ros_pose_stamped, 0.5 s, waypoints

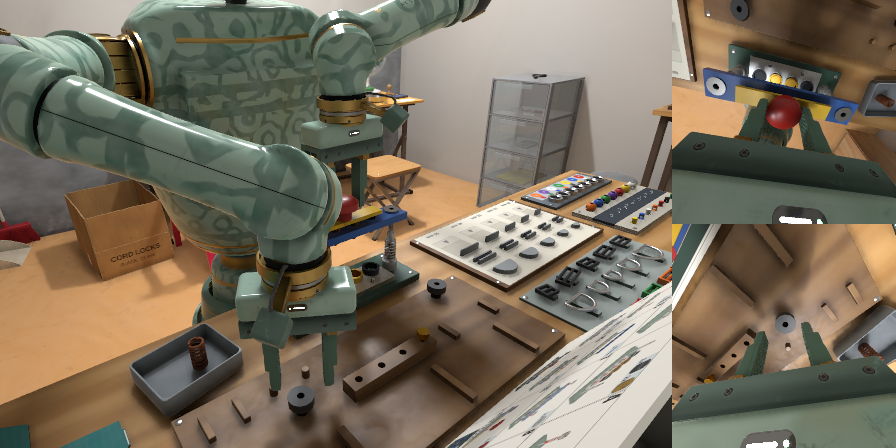R 560 -204 859, -2 1 -100, -54 -84 1, 46. L 409 -18 963, 0 0 -100, -2 -100 0, 42. Base. Camera 857 -382 1199, -71 55 -43, 62 78 -2
right_pose: {position: {x: 0.5599, y: -0.2037, z: 0.8594}, orientation: {x: 0.960, y: -0.279, z: -0.010, w: 0.000}}
right_gripper: {position: 0.0459}
left_pose: {position: {x: 0.4087, y: -0.0179, z: 0.9632}, orientation: {x: 1.000, y: -0.011, z: 0.001, w: 0.001}}
left_gripper: {position: 0.0424}
base: {forward: 0.0000, left: 0.0000, turn_left: 0.000}

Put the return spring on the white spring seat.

right_pose: {position: {x: 0.5621, y: -0.2072, z: 0.8580}, orientation: {x: 0.960, y: -0.278, z: -0.009, w: 0.001}}
left_pose: {position: {x: 0.4085, y: -0.0170, z: 0.9589}, orientation: {x: 1.000, y: -0.011, z: 0.002, w: 0.002}}
left_gripper: {position: 0.0325}
base: {forward: 0.0001, left: 0.0001, turn_left: 0.000}
